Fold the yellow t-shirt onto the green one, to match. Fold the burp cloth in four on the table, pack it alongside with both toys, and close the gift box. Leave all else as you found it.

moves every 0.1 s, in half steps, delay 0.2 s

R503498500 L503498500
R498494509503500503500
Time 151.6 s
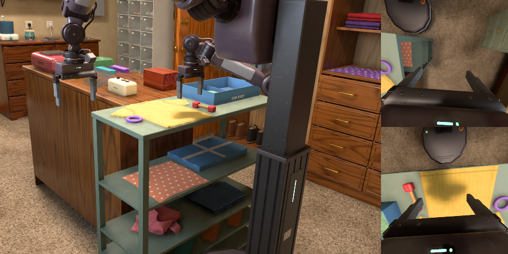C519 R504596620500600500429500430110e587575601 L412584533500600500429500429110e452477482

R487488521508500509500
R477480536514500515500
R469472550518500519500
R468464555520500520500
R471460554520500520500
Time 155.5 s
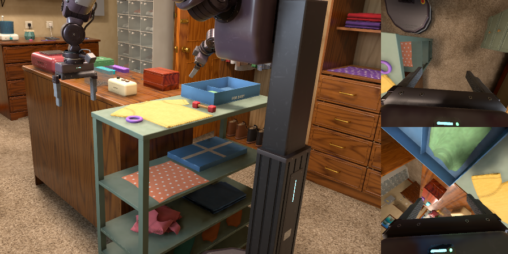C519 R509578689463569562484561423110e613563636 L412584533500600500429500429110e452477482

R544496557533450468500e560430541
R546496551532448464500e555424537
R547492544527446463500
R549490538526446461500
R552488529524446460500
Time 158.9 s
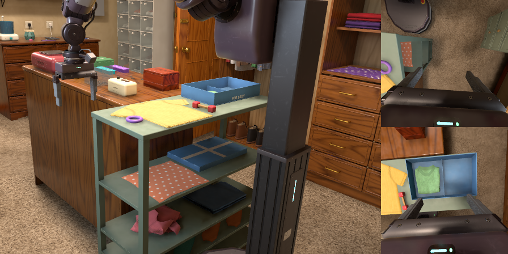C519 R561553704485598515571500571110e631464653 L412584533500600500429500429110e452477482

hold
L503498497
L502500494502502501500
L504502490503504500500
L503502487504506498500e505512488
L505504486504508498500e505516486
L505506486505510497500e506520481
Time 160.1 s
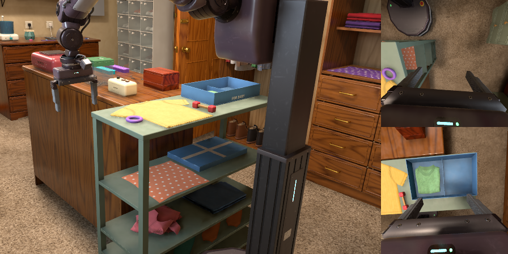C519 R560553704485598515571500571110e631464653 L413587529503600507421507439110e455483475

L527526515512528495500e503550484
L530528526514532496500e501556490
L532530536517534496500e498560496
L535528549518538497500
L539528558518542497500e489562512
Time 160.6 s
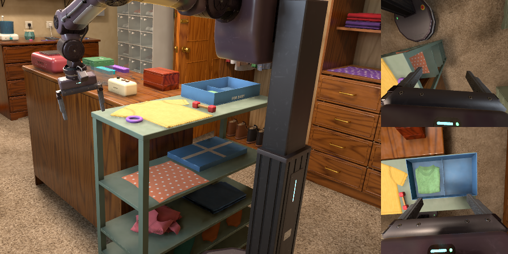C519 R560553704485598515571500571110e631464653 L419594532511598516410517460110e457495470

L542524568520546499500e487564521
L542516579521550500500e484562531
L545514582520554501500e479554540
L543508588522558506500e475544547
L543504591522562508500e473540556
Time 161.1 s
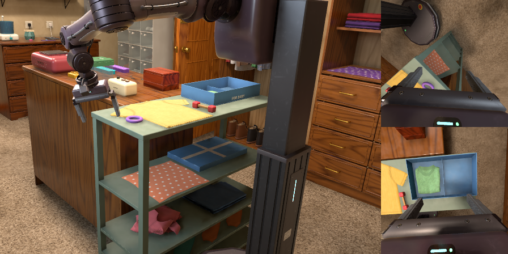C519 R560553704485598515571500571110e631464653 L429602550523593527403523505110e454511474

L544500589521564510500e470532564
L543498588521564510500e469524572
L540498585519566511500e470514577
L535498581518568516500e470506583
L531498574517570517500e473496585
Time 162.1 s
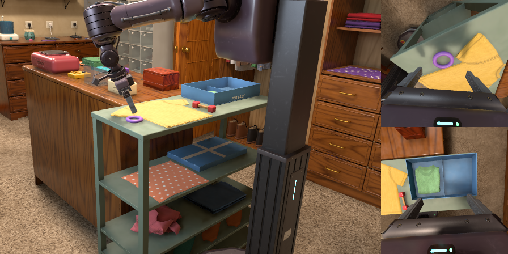C519 R561553705485598515571500571110e631464653 L448603595535592519478489597110e440518513

L478488531503554524500e498458572
L469484526502550525500e503458561
L466480521500546524500e505458555
L466478515499540520500e506458551
L465478512499536520500e509462542
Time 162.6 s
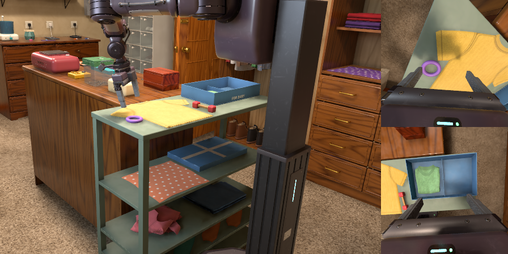C519 R561553705485598515571500571110e631464653 L444601606520598507537486592110e439507532

L467478511498530517500e508466536
L469480508498524514500e509474529
Re490498502 L475484505498518511500e510480525
L483486501498514509500
L489490501500508506500
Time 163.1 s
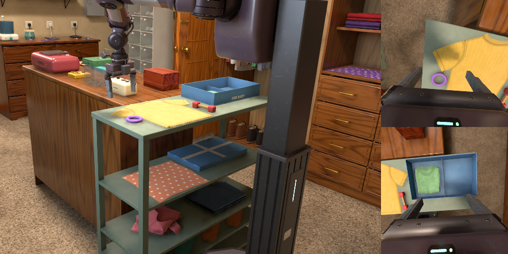C519 R561553705485598515571500571110e631464653 L434595610505600501566496575110e440496541

hold
L500498497500500500500
L500498497
hold
hold
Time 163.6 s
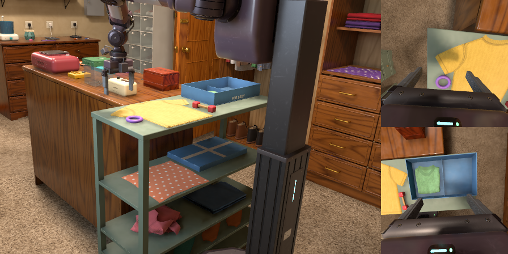C519 R561553705485598515571500571110e631463653 L431593611500600500571500570110e441494543

hold
hold
L502498494
hold
hold
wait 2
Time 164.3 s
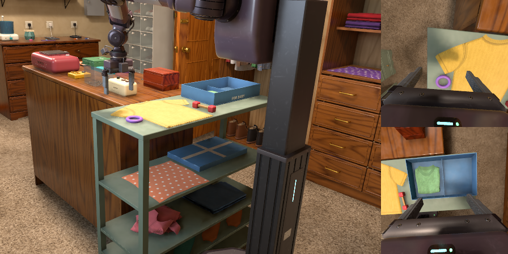C519 R561553705485598515571500571110e631463653 L432593611500600500571500571110e441494543

R503500497499502502500
R507504498497506503500 L501498496
R510508498496510505500
R511510496495512506500
R512514495492514509500
R514522493491518511500
R511528491489520512500
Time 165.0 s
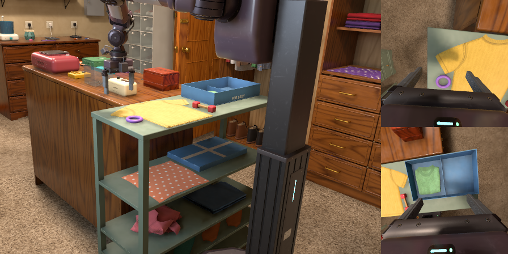C519 R562555705483598513575505566110e633466653 L432593611500600500571500571110e441494543

R506532487488522514500
R502538483484522515500e522556506
R494544476481522515500e519566509
R485548468478522516500e516570509
R472552459476522516500e512578511
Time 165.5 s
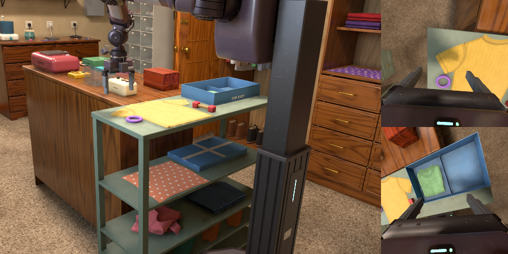C519 R564564703472596505585522548110e640478653 L432593611500600500571500571110e441494543

R457554452474520517500e502586513
R444554443473516516500
R430552434470514516500e481600518
R415548424468510515500e469600518
R400538413470506513500e455594522
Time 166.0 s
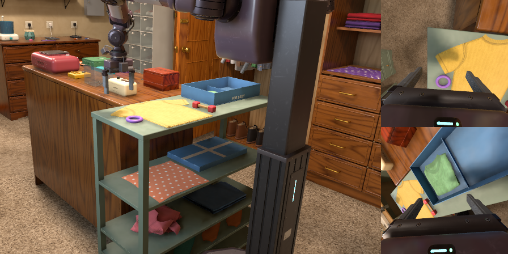C519 R554579692457590490587544523110e642498656 L432593611500600500571500571110e441494543

R390530404470500511500e439588524
R384522393469496508500e425582525
R380510385472492505500e412570524
R384502375476488503500e404560522
R389492369480484501500e395546520
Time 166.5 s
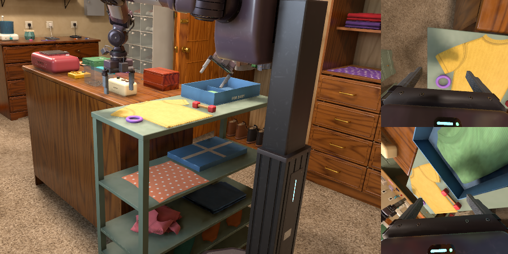C519 R526589668447578465582558504110e629522661 L432593611500600500571500571110e441494542

R397486362483480498500e384534518
R408482362488476495500e379520514
R424480362494474495500e375506510
R438480364499474492500e375492503
R454484373506474490500e378480497
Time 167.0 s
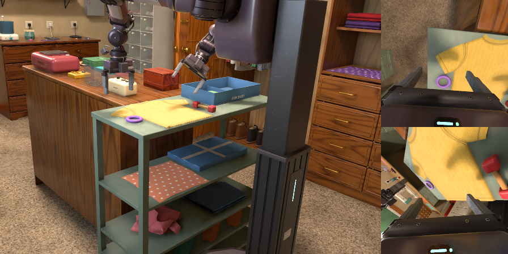C519 R495588633456570443581558507110e600534667 L432593611500600500571500571110e441494542

R469488383512474489500e380468491
R482494396515474489500e384460484
R491500410520476489500e392452478
R501508426525478490500e405448473
R507512440526480491500e413448466
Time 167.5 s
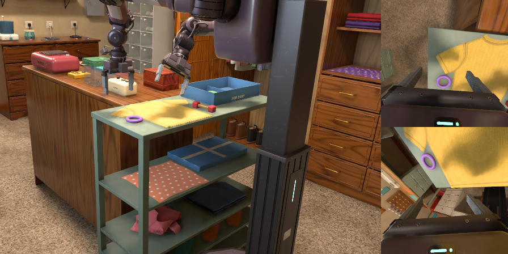C519 R483585599479577440582548532110e568527665 L431593610500600500571500571110e441494542

R510516455528484492500e421444463
R512518471529486494500e431444461
R512520484531486495500e440448459
R512520495531488495500e447452457
R510516504530492497500e455454458
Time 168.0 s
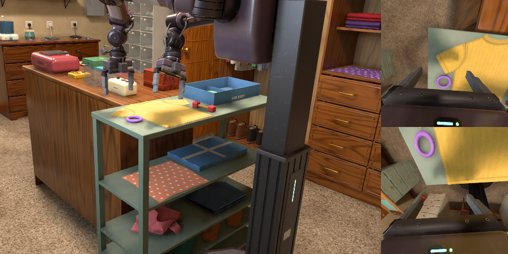C519 R484589584495591460578529556110e544512656 L431593610501600500571499571110e441494542

R508514509527494500500e462456462
R507512514526494501500e469462462 Le502504507
R505510515523494501500e475468465 Le502502507
R504508514518496500500e480474472
R502504513516496500500e484482476
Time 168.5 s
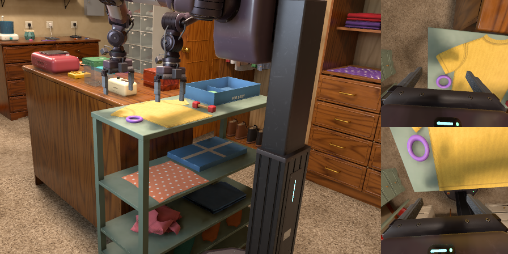C519 R485594585500599486573510568110e533500645 L431593610501600500571500571110e441494543

R502502513513498501500e489486482
R503502508507500501500e494492489
R503500503504500501500
hold
hold
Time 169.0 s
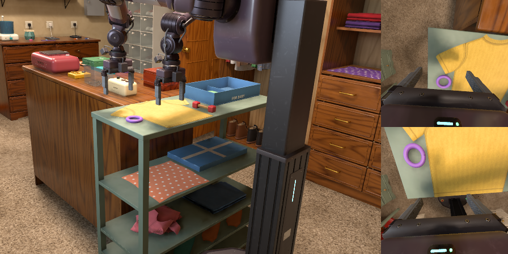C519 R485595588500600499571500570110e529495639 L431593610501600500571499571110e441494543

R503506497500500500485 L503508500499500502486
R499516492500500500460 L504520501499500502460
R496526489500500500460 L503530503
R496532486500500500460 L503536503500500500460
R498536485 L503540503500500500460
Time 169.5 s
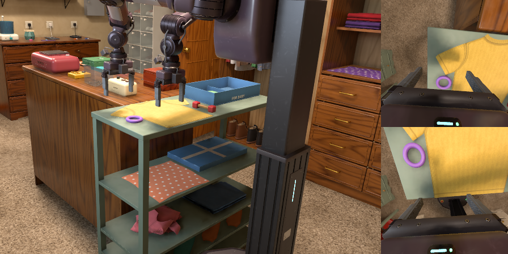C519 R485597587500600500571500570110e528496638 L431595611500600500571500571110e441495544

R496536486499498502460 L503540503502500501460
R499536492499500502460 L504540501502500501465
R501536493500500500467 L504540501
R502536494 L503540503
R501534496 L503538500
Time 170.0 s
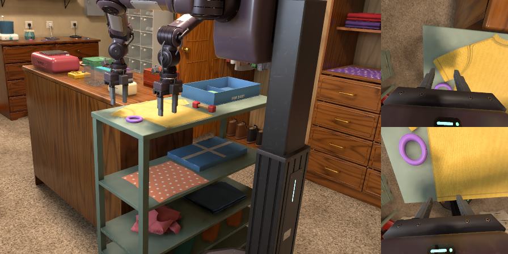C519 R483607584500600500571500570053e525502634 L431607611500600500571500571040e442501547

R501528498e501532496 L503528500
R503518500e506530505 L503518500
L504508498
R504500501
R503498500
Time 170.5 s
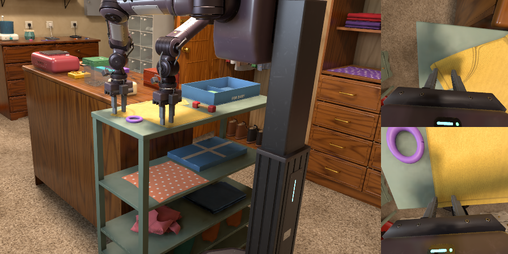C519 R483616583501600500571500571034e525510632 L431616612500600500571500571034e443507549

hold
hold
hold
L504498501
R503498503
L504498501
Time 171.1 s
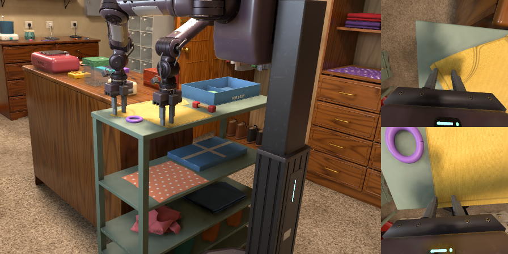C519 R483616583501600500571500571034e525510632 L431616612500600500571500571034e443507549

hold
hold
hold
R504500498
R504502498 L503500500
R503504500 L503502500
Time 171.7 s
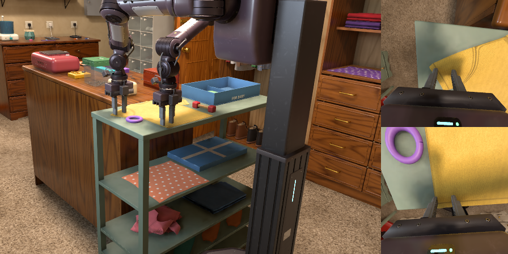C519 R483616583501600500571500571034e525510632 L432616612500600500571500571034e444507549

R502504501 L503502500
R503504500 L503502500
R503504500 L503504500
L503504500
R503504500
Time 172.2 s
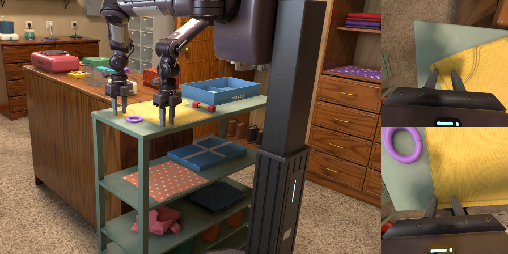C519 R483617583501600500571500571034e525511631 L432617612500600500571500571034e444508550

hold
L503504500
hold
hold
R503502500
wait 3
R504504501499500502492 L504502501500500500493
R506504502 L506502502
R509502505500500500490 L507504504500500500490
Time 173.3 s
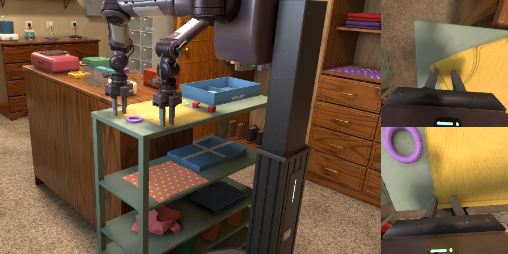C519 R483617583500600500571500571034e525511631 L432617612500600500571500571034e444508550

R510502506 L509504505
R509504508 L509502505501500498490
R508504507499500502490 L509502502500500500490
R508502507500500500490 L509504502500500500490
R506504505500500500493 L507504504500500500497
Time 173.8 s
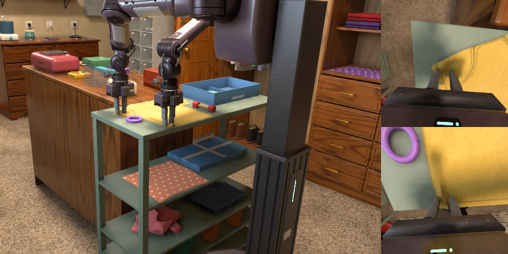C519 R484617585500600500571500571018e525511633 L433617613500600500571500571017e444508551

R506504505500500500493 L507502504500500500493
R508502507 L509504505
R507504504499500502495 L507504504
hold
R506504502 L507504501
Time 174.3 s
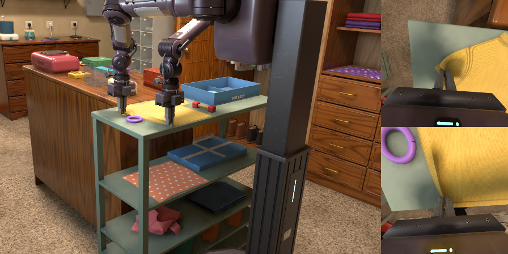C519 R485617586500600500571500571003e526510634 L434617614500600500571500571005e445508552

hold
L506502500
R506502502
L504504498
R506504502
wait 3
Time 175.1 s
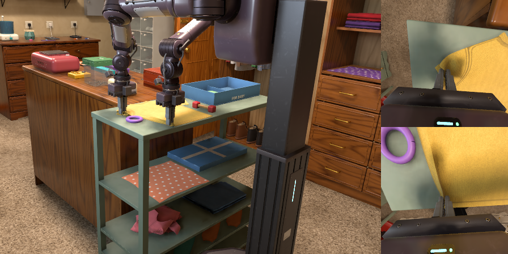C519 R486617586499600500571501571003e527510635 L434617615500600500571500571005e445508552

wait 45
R505498504 L509494502
R506494505499502502500 L512482505500500497500
R505490504497502503500 L512474508
R506488502495500503500 L513470509
R509490502495500503500 L516468512
R509490502495500506500 L518466513
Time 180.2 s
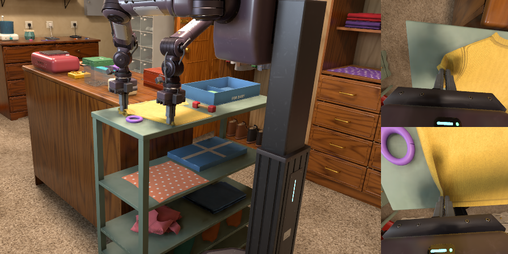C519 R486616587498600498571503570003e528510637 L436614616501600500571499571005e445507552

R507488504495500506500 L520466517
R506488505495500506500 L521470518
R508490507493500508500 L524470521
R509490505493500508500 L526472522
R510490506492500506500 L529476525
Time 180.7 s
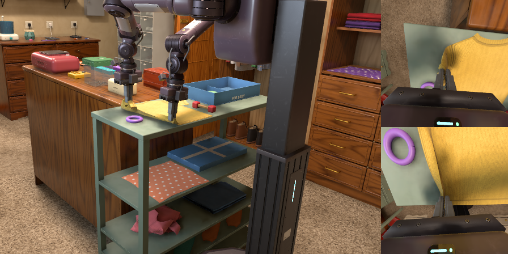C519 R487613588493600493571510570003e531508643 L440605621501600500571499571005e445503554

R510492506492500506500 L530478526
R511494509493500508500 L533484529
R511496509493500508500 L533490529
R512498508493500508500 L533496529
R510498506493500508500 L533500529
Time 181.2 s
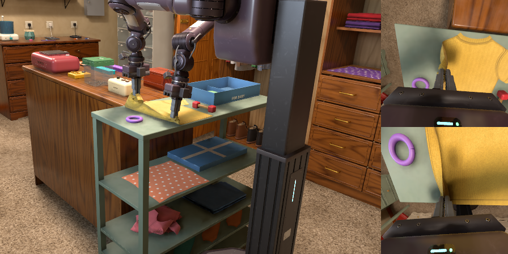C519 R489611590487598486570519569003e537508651 L448600628501600500571499571005e448501559

R510500506491500508500 L533506529
R510502506491500508500 L530512526
R510504506493500508500 L529518525
R509504505495500506500 L527520524
R506506505495500506500 L525522520
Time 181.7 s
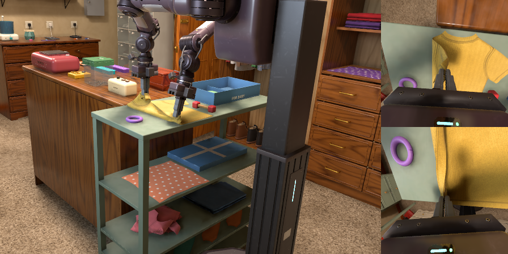C519 R492611592480596479568529567003e545509658 L456602636501600500571500571005e454503567

R507506504493500508500 L522524517
R507506504493500508500 L517524514502500501500
R506506502495500506500 L516526512
R504506501495500503500 L515526510
R504506501495500503500 L512522508
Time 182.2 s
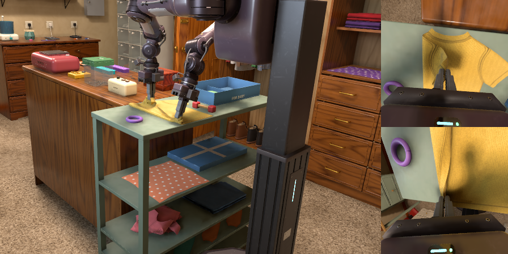C519 R493613594474593474566537565003e551511662 L462609642501600500571500571005e460508574

R504506501496500505500 L510520506
R503504500496500505500 L507516504
L506510500
hold
R501500498
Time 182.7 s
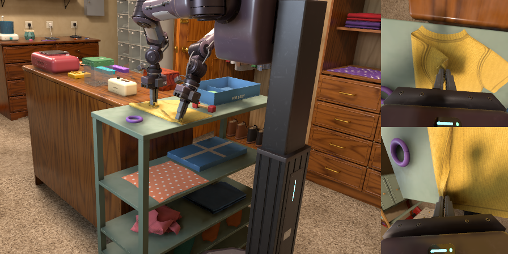C519 R494615594471591470565542563003e555513664 L464615644501600500571500571005e465512577

hold
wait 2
R500500497
Re493492496 L501498496
hold
hold
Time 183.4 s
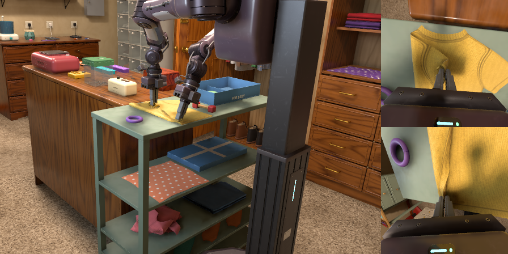C519 R494615594471591470565542564003e556513664 L464615644500600500571500571005e465512577

hold
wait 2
R503498500500500500510 L503498500500500500507
R504498501500500500521 L504498501500500500519
R509496505505498497500 L509498502
R512496508509498492531 L510496504500500500528
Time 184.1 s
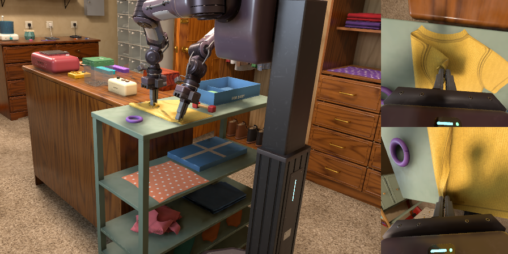C519 R494615594471591470565541564003e555512664 L464615645501600500571500571005e465512577

R510496506511500491500 L509496505
R509496508512502489500 L509496505
R512496511512500486500 L513496509
R517498514513500485500 L516496512
R518498516515500486500 L519496514
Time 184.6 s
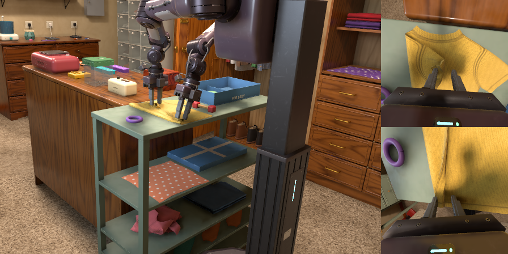C519 R496614597477595478567532567034e551509662 L467614647501600500571500571034e467512579

R520498517513500488500 L521496516
R522496517513500488500 L521494516
R524492521513500488500 L521488516
R527478524513500488500 L519476509
R530466526513500488500 L516464500
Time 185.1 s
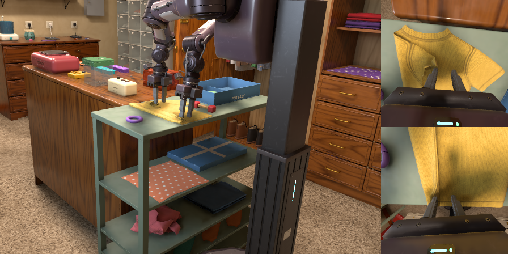C519 R501614602490599490570514569034e546506659 L471613651501600500571500571034e474513583

R529456531509500489500 L512452492
R531450535507500492500 L510446485
R529454536504500495500 L506452481
R525464532 L504462483
R514480517 L502480489
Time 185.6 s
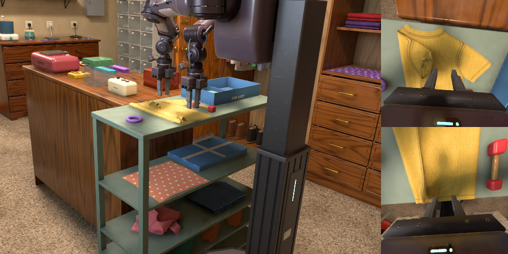C519 R509604610500600499571501570034e548497660 L475603652500600500571500571034e471507583

hold
L501498496
R500500497
hold
hold
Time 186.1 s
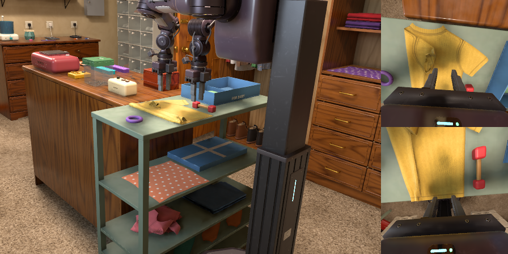C519 R512599615501600500571500570034e553494664 L476598650501600500571500571034e468504581

R512498516 L493498483
R522496538e532486515 L485496468
R529496558502500501500e553482525 L478494455e464486468
R536494568 L474494445
R535494573 L471494442
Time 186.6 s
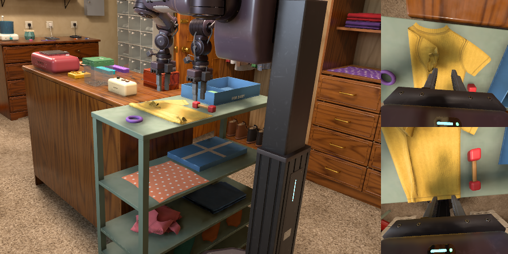C519 R515599619501600500571500570034e557492665 L474598647500600500571500571034e464504578

R526496570500498500505 L470496440
R499496565 L470494440
R469498557501500498512 L470494440
R444500549 L469494441
R431502543500500500507e457500486 L469494441
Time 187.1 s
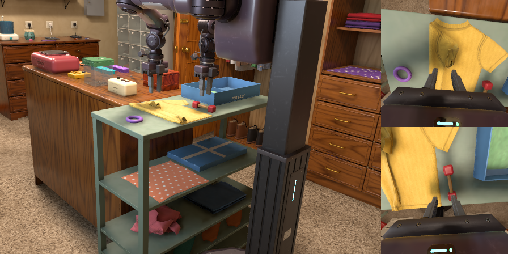C519 R521598639500600500570500571037e574489672 L466597632500600500571500571034e452500564

R427500545 L480494440
R428500546502500501506 L495496442499500502500
R430502540 L512496444
R431502530502500501504 L523496446500500500497
R428504509 L533498447500500500497
